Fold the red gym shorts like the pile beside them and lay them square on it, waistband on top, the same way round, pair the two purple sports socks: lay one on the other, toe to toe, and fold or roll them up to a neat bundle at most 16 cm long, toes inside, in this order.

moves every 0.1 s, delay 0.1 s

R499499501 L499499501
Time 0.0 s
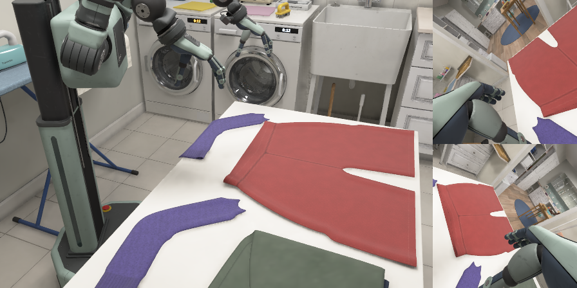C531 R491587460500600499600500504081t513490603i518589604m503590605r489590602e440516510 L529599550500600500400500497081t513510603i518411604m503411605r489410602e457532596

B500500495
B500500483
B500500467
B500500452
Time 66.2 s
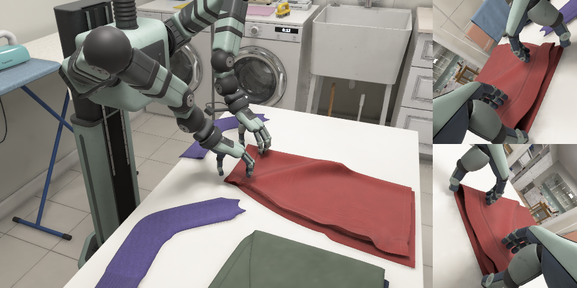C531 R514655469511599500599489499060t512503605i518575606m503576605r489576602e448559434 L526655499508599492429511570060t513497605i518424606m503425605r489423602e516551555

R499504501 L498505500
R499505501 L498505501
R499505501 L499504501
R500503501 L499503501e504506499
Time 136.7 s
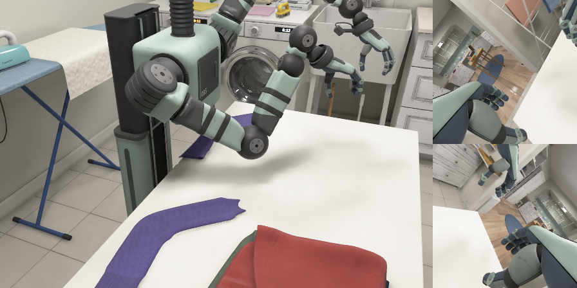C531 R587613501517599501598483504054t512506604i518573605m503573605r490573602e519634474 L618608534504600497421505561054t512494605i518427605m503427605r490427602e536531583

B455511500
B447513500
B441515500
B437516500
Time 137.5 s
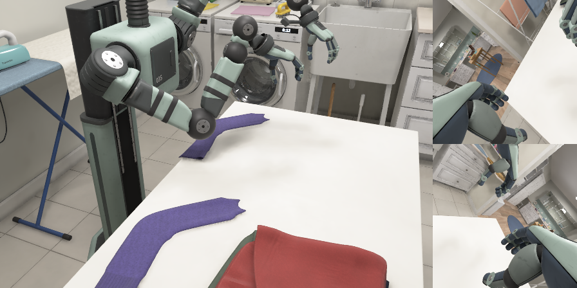C531 R547612531518598500598482504054t512506604i518573605m503573605r490573602e480634504 L579607564504600497421505561054t512494605i518427605m503427605r490427602e497531613

B451512500
B460510500
B471508500
B482505500
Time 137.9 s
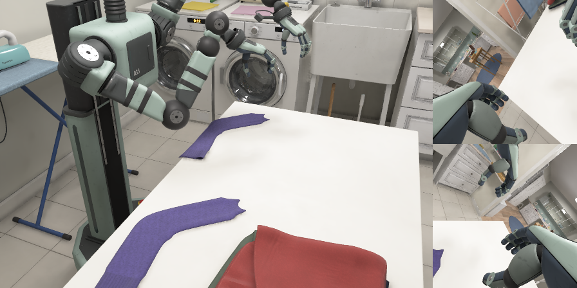C531 R532612542518598500598482504054t512506604i518573605m503573605r490573602e467634513 L563607575504600497421505561054t512494605i518427605m503427605r490427602e485531622

hold
hold
hold
hold
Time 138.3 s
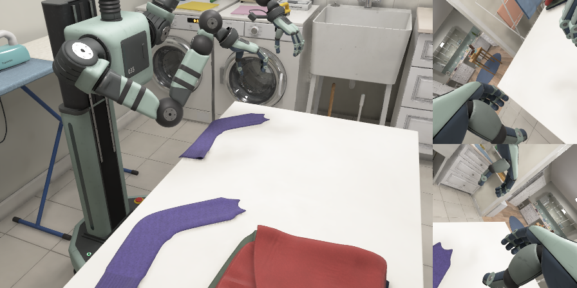C531 R529612544517598501598483504054t512506604i518573605m503573605r490573602e464634516 L561607578504600497421505561054t512494605i518427605m503427605r490427602e481531625

hold
hold
hold
hold
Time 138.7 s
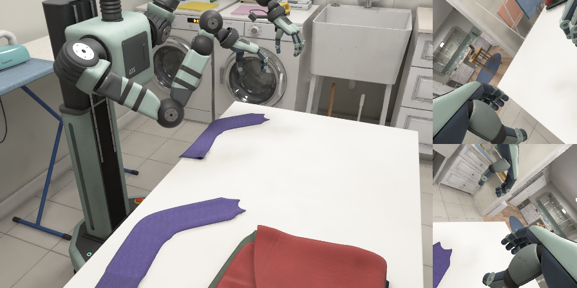C531 R529612545518598500598482504054t512506604i518573605m503573605r490573602e464634516 L560607578504600497421505561054t512494605i518427605m503427605r490427602e481531625

hold
R499498500500500499500
R500495500498500497500
R504490499495500493500
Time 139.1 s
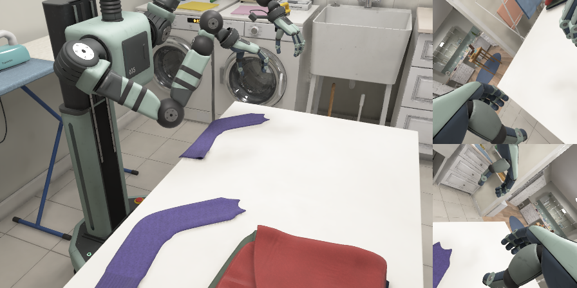C531 R529612545518598500598482504054t512506604i518573605m503573605r490573602e464633516 L560607578504600497421505561054t512494605i518427605m503427605r490427602e481531625

R508485498492500488500
R511479499489499484500
R513474501486498481500
R514471503484496478500
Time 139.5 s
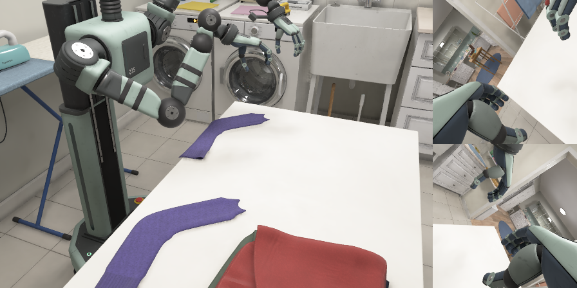C531 R534604544536592487593465509054t512506604i518573605m503573605r490573602e467628508 L560607578504600497421505561054t512494605i518427605m503427605r490427602e481531625

R513470505482494475500
R512471507480491474500
R510475508478488476500
R509482507476486479500e499463459
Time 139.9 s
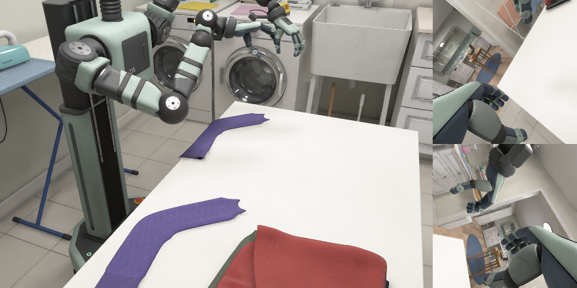C531 R541591546567568470574440531054t512506604i518573605m503573605r490573602e469616493 L560607578504600497421505561054t512494605i518427605m503427605r490427602e481531625

R508492503475484483500e494456455
R508504494474483488500e488453454
R507515482475484495500e481452455
R505524465476486502500e474451457 Le502500499
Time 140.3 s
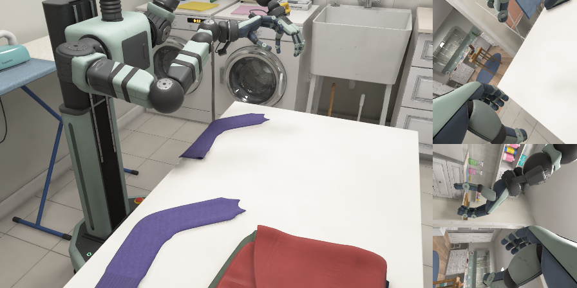C531 R546588546587538468549444567054t512506604i518573605m503573605r490573602e464597474 L560607578504600497421505561054t512494605i518427605m503427605r490427602e481531625

R501530448478489509500e466449458
R496536431481493516500e460454462
R488532418487498520500e454456466
R477532409492503524500e449462470 L498499500
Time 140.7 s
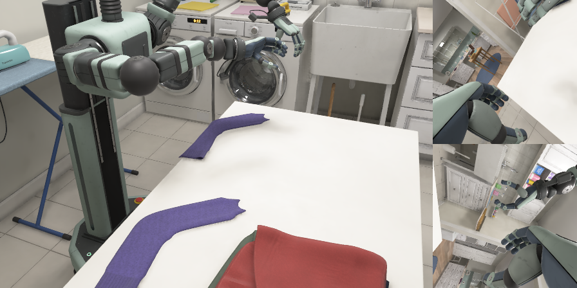C531 R546601522585542468544475586054t512506604i518573605m503573605r490573602e448577458 L560607578504600497421505561054t512494605i518427605m503427605r490427602e481531625

R465530406498507526500e446469475
R455526409504510527500e445476479
R447523418509512526500e446484483
R441521430513513525500e449491486
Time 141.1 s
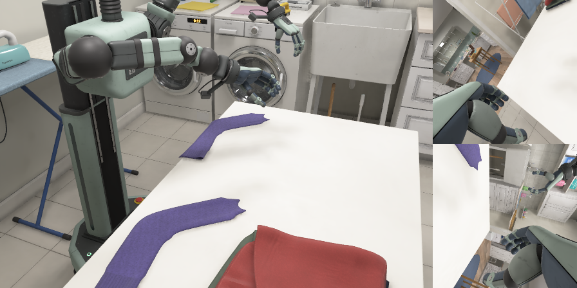C531 R530614484561569461559493581054t512506604i518573605m503573605r490573602e424566448 L560607578504600497421505561054t512494605i518427605m503427605r490427602e481531626

R438520444516514524500e453497489
R440518459518513522500e458502492
R444517472519511519500e463506494
R450514483519510516500e468508496
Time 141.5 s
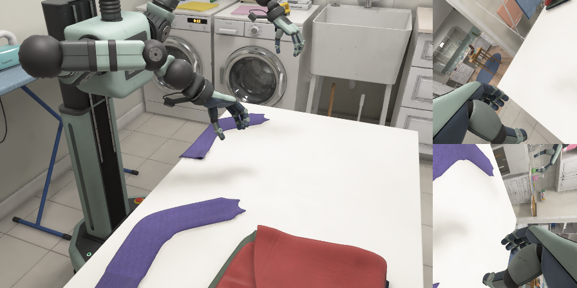C531 R504623462529592473574497567054t512506604i518573605m503573605r490573602e404567444 L560607578504600497421505561054t512494605i518427605m503427605r490427602e481531625

R457511491518508514500e474509497
R465509497516507511500e480509498
R473506500513505509500e485507499
R480504502509503506500e491505499
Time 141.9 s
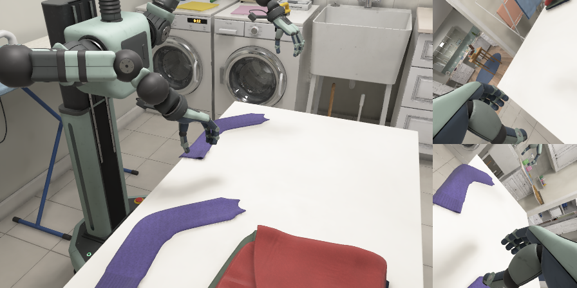C531 R486628459509599495582495557054t512506604i518573605m503573605r490573602e394572443 L560607578504600497421505561054t512494605i518427605m503427605r490427602e481531625

R488502502506502504500
hold
hold
hold
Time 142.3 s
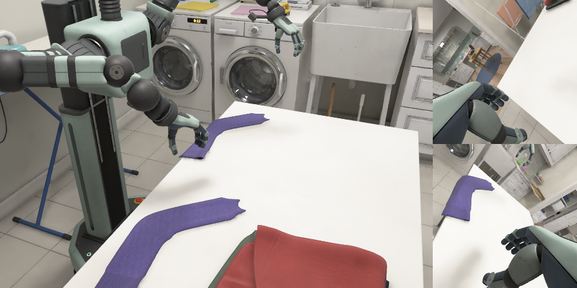C531 R482629460504600503584495555054t512506604i518573605m503573605r490573602e393573442 L560607578504600497421505561054t512494605i518427605m503427605r490427602e481531625

R499499501
hold
R499500506500498500500 L497502499500497500500
R499501513500496500500 L494507497500494500500
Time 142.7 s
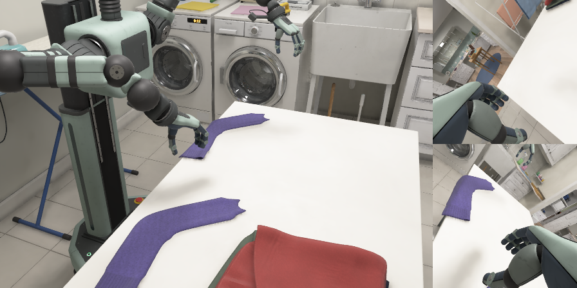C531 R482629460504600503583495555054t512506604i518573605m503573605r490573602e393573442 L560607577504600497420505560054t512494605i518427605m503427605r490427602e481531625

R499502518500494500500 L492511495500492501500
R499503520500493500500r500499500 L492513494500490501500
R500503521500492500500 L491515494500489500500
R500504522500492499500i500499500m500499500 L490515493500488500500i500501500r500501500
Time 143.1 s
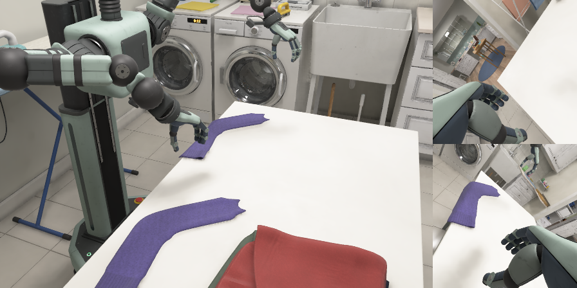C531 R482631468504600503577495563054t512506604i518573605m503573605r490573602e395571443 L557613575504600498413504549054t512494605i518427605m503427605r490427602e481530621

R499505523501492499500 L490516493500488501500
R499506523501491500500t500501500 L490517493500487501500m500501500
R499506523500490500500 L489519493500486501500t500499500
R499507523500490500500 L490519492500485501500
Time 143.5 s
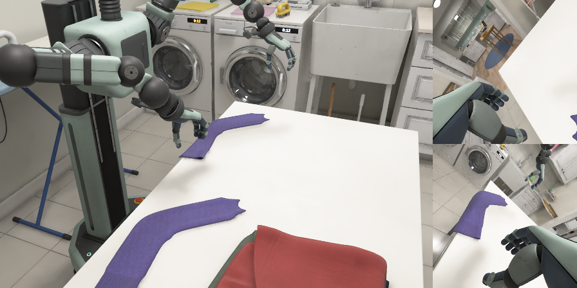C531 R482633476504600504570494571053t512506604i518572605m503572605r490573602e398570443 L553619572503600499406503534054t512494605i518428605m503428605r490427602e481529615

R499508523500490499500 L490520492500485501500
R500509521501490499500i500499500r500499500 L489520492500485501500i500501500
R500509520501490500500m500499500 L489520493500485501500t500499500r500501500
R500509519500490500500 L490520493500485501500m500501500
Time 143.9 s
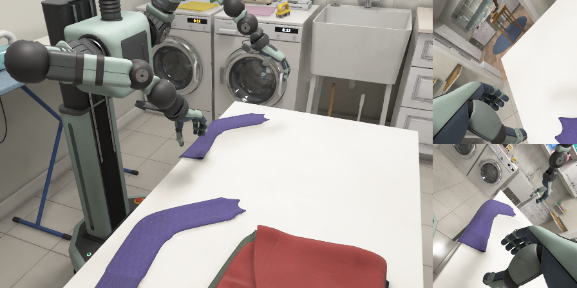C531 R482638486503600505557494582052t512507604i518572605m503572605r490572602e405568444 L548629568501600500400501510052t512493605i518429605m503428605r490428602e483531601

R500510518500489499500 L491521494500484501500m501500500
R499511517500489499500i500499500 L491521494500484501500m500501500
R500511515501490500500i499500500 L491520494500485501500t500499500m500501500r500501500
R500510513501491500500t500501500i500499500r500499500 L492520495500486501500
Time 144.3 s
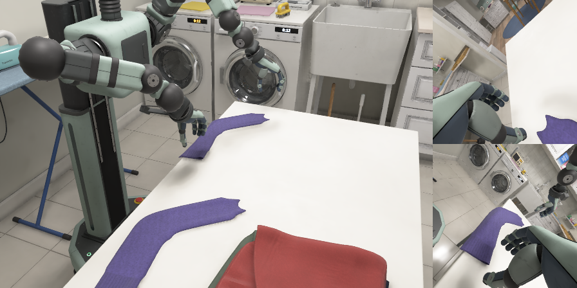C531 R483642493503600506543493590052t512507604i518571605m503571605r490572602e413567445 L545637565499600500401499487051t513493605i518429605m503429605r490428602e485535590

R500510511500492500500 L493519496499488501500
R500511511500493500500 L493518496499491501500
R500511510500494500500 L493517497500493501500
R500512508500495499500 L494517497500493500500
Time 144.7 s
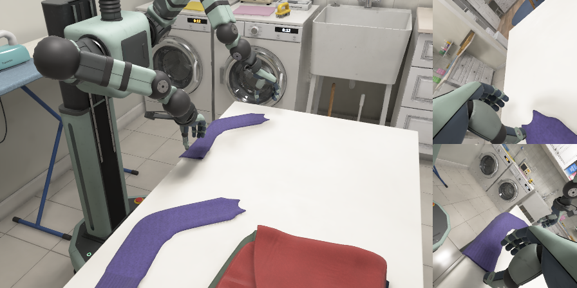C531 R483647497502600507535493594051t512507604i518570605m503571605r490571602e418567446 L542644563498600499403498474051t513492605i518429605m503429605r490429602e487539584

R499512506500495499500 L495516497500494500500
R499511505501496500500 L495514497499495500500
R500510505501496500500 L495513498499495501500
R500509505500496500500 L496512499500495501500
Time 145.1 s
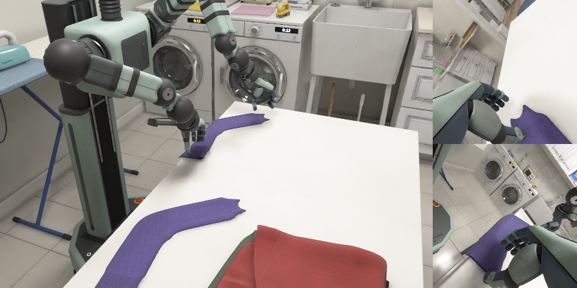C531 R483652499502600508527492596051t512507604i518570605m503571605r490571602e423569446 L540652562497600499406497465051t513492605i518429605m503429605r490429602e489545578

R500506503 L498508500500497500500
hold
R499500502
hold
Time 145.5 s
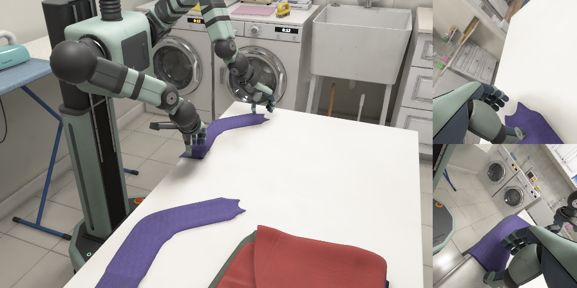C531 R483654500502600508525492596051t512507604i518570605m503571605r490571602e425569447 L540654561497600499407497462051t513492605i518429605m503429605r490429602e490547577

hold
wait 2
R501499502 L500500503
L501501503
hold
